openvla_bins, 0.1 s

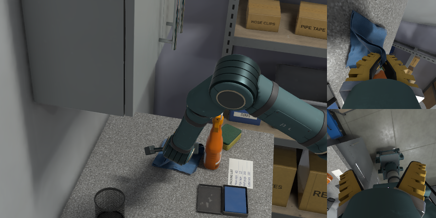R 674 -22 1469, -5 81 59, 95 22 -22, 87. L 48 112 1514, 4 2 100, 6 -100 2, 1. Camera 1058, 5 -81 -59

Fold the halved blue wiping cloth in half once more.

128 128 128 128 128 128 254 129 131 129 126 125 125 4
